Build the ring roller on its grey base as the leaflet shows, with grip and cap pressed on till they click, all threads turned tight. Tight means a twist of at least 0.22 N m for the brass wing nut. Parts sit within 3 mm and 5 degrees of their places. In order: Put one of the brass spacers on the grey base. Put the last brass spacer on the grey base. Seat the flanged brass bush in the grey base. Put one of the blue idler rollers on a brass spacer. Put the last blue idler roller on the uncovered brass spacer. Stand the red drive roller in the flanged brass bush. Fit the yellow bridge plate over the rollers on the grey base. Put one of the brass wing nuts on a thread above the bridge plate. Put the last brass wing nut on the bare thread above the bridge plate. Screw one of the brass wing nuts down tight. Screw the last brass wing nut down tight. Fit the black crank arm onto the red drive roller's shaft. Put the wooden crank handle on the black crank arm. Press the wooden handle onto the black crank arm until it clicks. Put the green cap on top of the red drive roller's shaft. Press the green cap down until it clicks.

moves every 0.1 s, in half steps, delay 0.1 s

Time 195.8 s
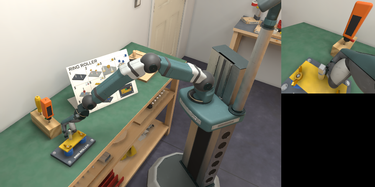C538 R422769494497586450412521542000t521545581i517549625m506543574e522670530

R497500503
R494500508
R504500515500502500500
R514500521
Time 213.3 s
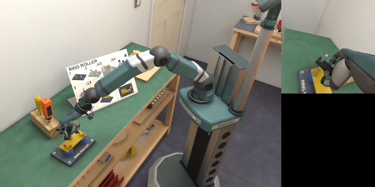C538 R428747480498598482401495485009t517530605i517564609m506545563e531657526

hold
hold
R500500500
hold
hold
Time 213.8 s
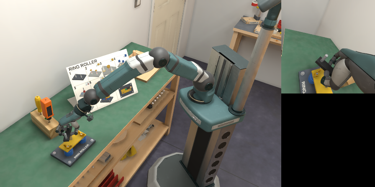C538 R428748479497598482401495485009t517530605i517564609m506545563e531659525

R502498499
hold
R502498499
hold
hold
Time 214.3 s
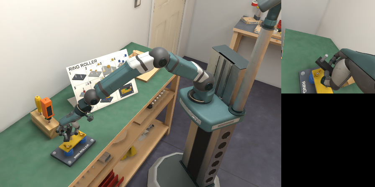C538 R428748479497598482401495485009t517530605i517564609m506545563e531659525

R502498501502496506500
R504498501501492512500
R506500500502492516500
R506500500502494514500
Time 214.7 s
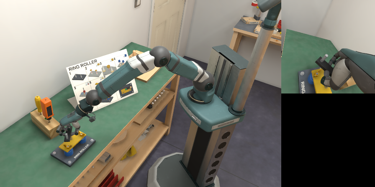C538 R428748479492598482402489481009t517530605i517564609m506545563e531658525

R502502501500496508500t503524489i507472477
R500504500
R500508500
R502510499
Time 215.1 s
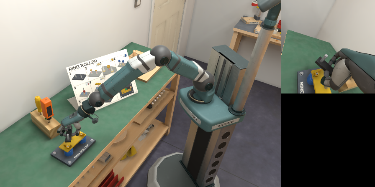C538 R429749479487598483404484479009t517530606i518564609m506545563e532657526

R502508501
R501506502
R500506500
R500506500
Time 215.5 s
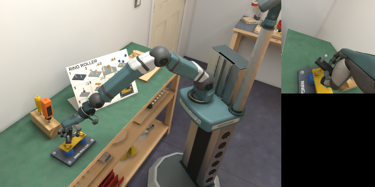C538 R429751479487598483404484479010t517530606i518564609m506545563e532657525

R500504500
R501506502
R501506502
R502504499
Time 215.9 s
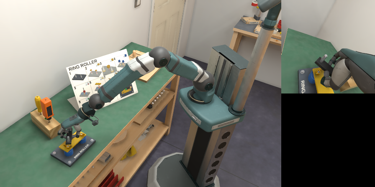C538 R429753479488598483404484479010t517530606i518564609m506545563e531658525

R502500499
hold
hold
hold
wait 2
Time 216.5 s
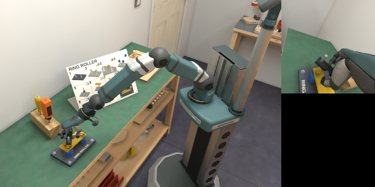C538 R429753479488598483404484479010t517530606i518564609m506545563e531659525

R501496502
hold
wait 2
R500502500502498499500
R500504500504496499500
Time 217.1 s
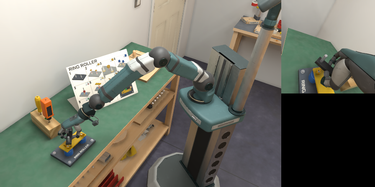C538 R429753479488598483404484479010t517530606i518564609m506545563e531658525

R500506500
R501506502
R501506502
R500506500
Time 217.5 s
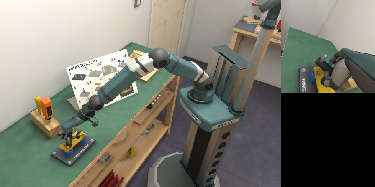C538 R429754479488598484404485477010t517530606i518564609m506545563e530659525

hold
hold
R502498501
hold
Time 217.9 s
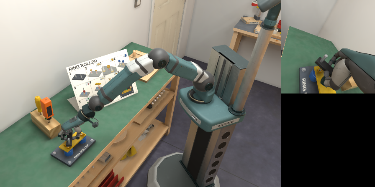C538 R429755479488598484404485477010t517530606i518564609m506545563e530660525

R500500500t502519492i505477483
R500500500t501507498i502491496
Rt500499500i500501500
Rt499497500i499503500
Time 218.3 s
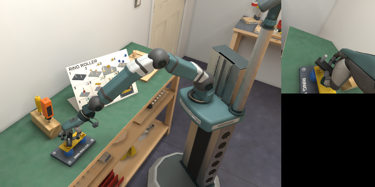C538 R429756479488598484404485477010t517529606i518564609m506545563e530660525

Rt500495501i499505500
Rt499493500i499506499m500499505
Rt500496500i499505499m500500506
Rt500499499i500502499m500500506
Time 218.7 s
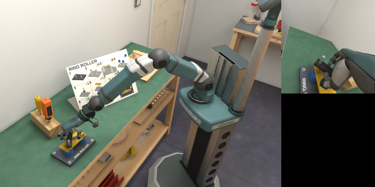C538 R429755479488598484404485477018t517524607i517569609m506545564e530660525

Rm500500506
Rt500501500i500499500m500499505
R500496500
R500480500m500499502
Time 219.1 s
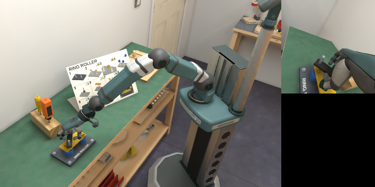C538 R429755479488598484404485477020t517523606i517571608m506544572e530660525

R500462500
R501454502
R501458502
R500474500
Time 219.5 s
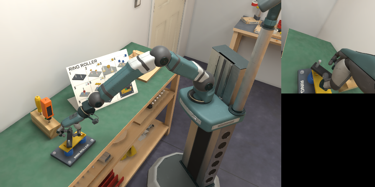C538 R429749479488598484404485477019t517523607i517571608m506543574e532657525

hold
hold
hold
hold
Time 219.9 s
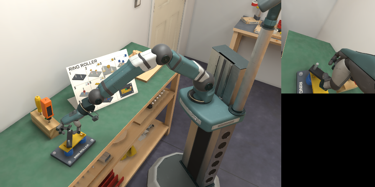C538 R429746479488598484404485477019t517523607i517571608m506543574e533655526

hold
hold
Rt500498503i499503504
Rt501490512i498513513
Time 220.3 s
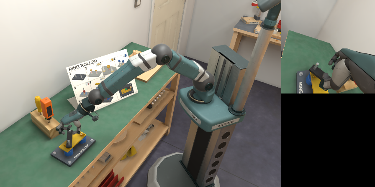C538 R429746479488598484404485477019t517523607i517571608m506543574e533655526

Rt500478517i498526516
Rt500470513i500528511
Rt501476505i501517503
Rt498485500i501509499
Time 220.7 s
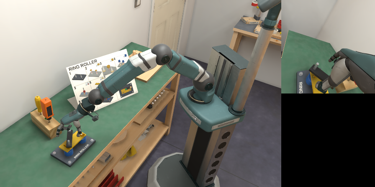C538 R429746479488598484404485477059t517498624i515601625m506543574e533655526

hold
hold
hold
R508494514500500500500t500508501i500495501
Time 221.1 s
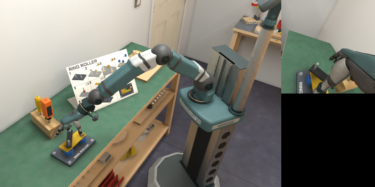C538 R429746479488598484404485477071t515488623i515605624m506543574e533655526

R519488532502502499500t500516501i500489501
R536480557502504499500t500515501i500487501
R550474578504506499500t500512500i500487500
R562466593504508501500t500513500i500487500
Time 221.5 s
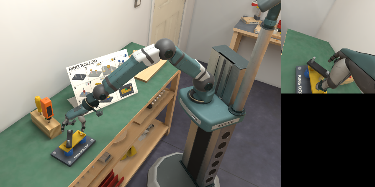C538 R435743488488598486403485479050t515503624i515593625m506543574e537650529

R571464601504508499500t500514500i500487500
R574466605506510498500t500513500i500487500
R573466603506510498500t500504500i500495500
R575466604506510498500t501519496i502480496m500500498
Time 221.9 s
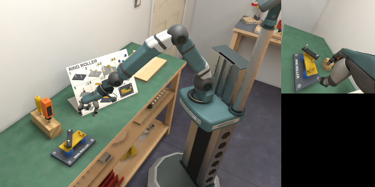C538 R450735510486599490402485485027t515518624i515577625m506543574e550636539

R576466606507512496500t500501500i500496500m500501500
R576468608507512496500t500501500i500498500
R578470605508514498500t500494502i499506502m500500501
R578472605506516498500i499503501
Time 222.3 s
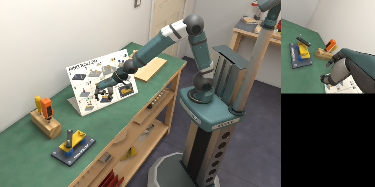C538 R466728532486599495401486493020t515522624i516570625m506544574e568626547

R578472607507518496500t500499500
R577476610507518496500
R575478610507520496500
R572482613507522496500
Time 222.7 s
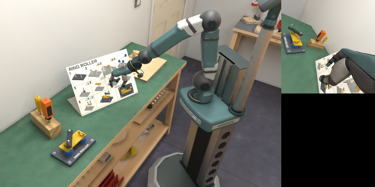C538 R483722554487599501401487506022t516521624i515573626m506544574e587621551

R569486618507526496500
R564492624507528496500
R559496627507528496500
R551500629509528494500
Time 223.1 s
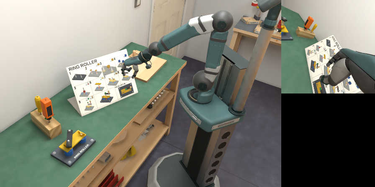C538 R498720578490599507404488524022t515521624i515573626m506543574e600621550

R548504632507530494500
R546508635507530496500
R548510634507528496500
R550512634507528494500
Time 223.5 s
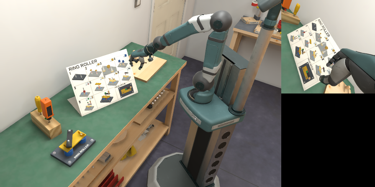C538 R507721605495599513411490544022t515521624i515573626m506543574e599621549

R550516634505528495500
R550518634505526495500
R550520632507524496500
R548522632507522496500
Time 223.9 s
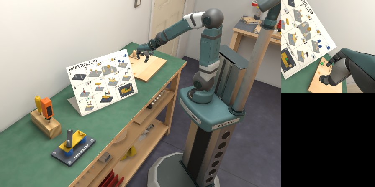C538 R517725631502599516420492560022t515521624i515573626m506543574e591621557

R544524633505520495500
R536526633505516495500
R527530633505512495500
R513532633505510495500
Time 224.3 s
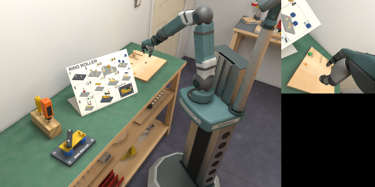C538 R525730659507598518429492570022t515521624i515573626m506543574e583624571

R498536633505506495500
R481538629505502495500
R465538623505498497500
R451538619505496497500
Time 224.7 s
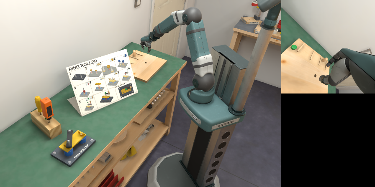C538 R523738686512597520431494572022t515521624i515573626m506543574e575635592

R442538615505494497500
R439540614505494497500
R440544609505494497500
R447554595505494497500
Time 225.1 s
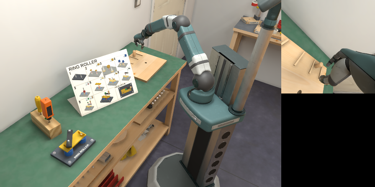C538 R511746711514596522428495569022t515521624i515573626m506543574e565653610

R458562573
R474558542
R490546515
R496526501
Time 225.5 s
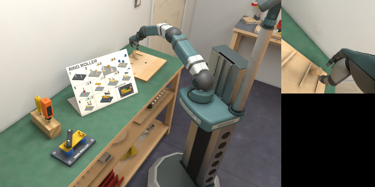C538 R504758724515596524426495568022t515521624i515573626m506543574e559676621

hold
hold
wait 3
R498500501
hold
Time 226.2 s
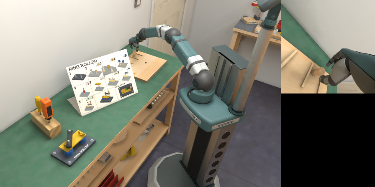C538 R503760724515596525426494567022t515521624i515573626m506543574e559678622

R498500501
hold
hold
R500516500
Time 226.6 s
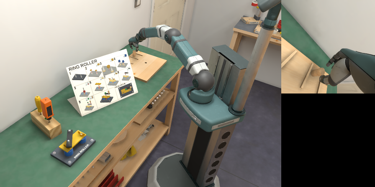C538 R503760724515596525426494567022t515521624i515573626m506543574e558679622

R502530499t500505500i500494500
R502536499
R500532500i500494500
R500520500t499504500i500493500
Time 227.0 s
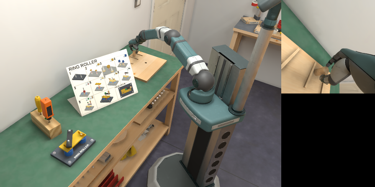C538 R503765724515596525426494567017t516524624i515569626m507543574e558682623

Ri500494500
Rt500504500i501493500
Rt501500500i500497499
Rt501509498i502489497m500500499
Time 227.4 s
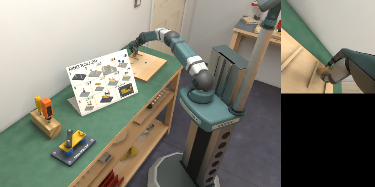C538 R503768724515596525426494567011t515527624i515563626m507543574e558683623

Rt501519494i503481492m500500497
Rt502527490i504475489
Rt502526491m500500497
R500496500i502476490m500500497
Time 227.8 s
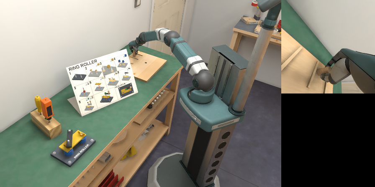C538 R503768724515596525426494567008t515528624i518560625m507544572e558683623

R503484495t505524492i496476489m500500497
R508470483t509524492i495476489m500500497
R524458456499498498500
R539452428t510525491m500500497
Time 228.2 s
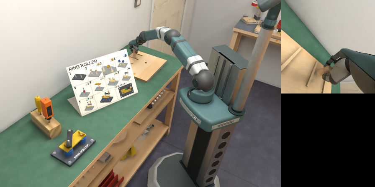C538 R504765723515596525426494567007t512530624i520560626m507544568e558679622

R551454406
R558456391499498498500i502476490m500500497
R561458388
R559460387t501525491m500501498
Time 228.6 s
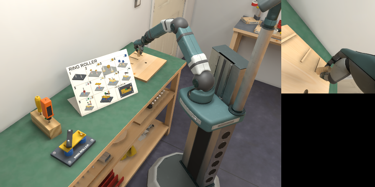C538 R514755704515595526425494566008t519529624i518560626m507544565e565654611

R549460383497496497500i500475489
R538460380497492497500
R520460374499490496500
R505462372499486498500
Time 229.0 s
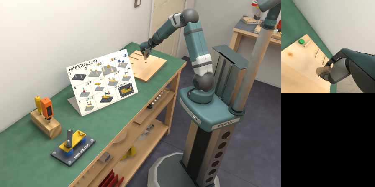C538 R525746679515595526423495564008t518529624i518561626m507545563e573636593

R485466374497482497500
R470468373497476497500
R458470375499474496500
R450474375499472498500
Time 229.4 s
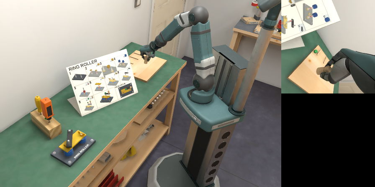C538 R523738652513595529415496553008t518529624i517561626m507545563e580626574

R444476376499468498500
R438480378499466498500
R438482376498466499500
R437482374498464499500
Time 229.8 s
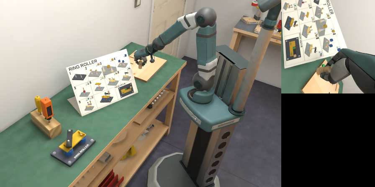C538 R512733626508594532405497532008t518529624i517561626m507545563e585622561

R441484371499464498500
R443486370499464498500
R444488368499462498500
R443488366500462500500
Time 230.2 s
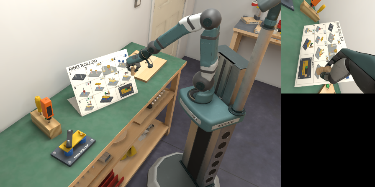C538 R500729600500594533400498506008t518529624i517561626m507545563e589621555

R443490366500462500500
R443492366500462500500
R440496369499464498500
R438500370499466498500
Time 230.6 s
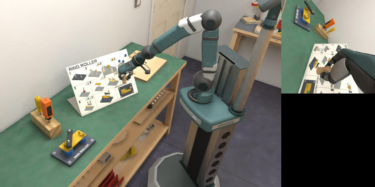C538 R489727574492594533402499478008t518529624i517561626m507545563e588621553

R436502370500468500500
R434504371500468500500
R434506371500470500500
R435506373500472500500
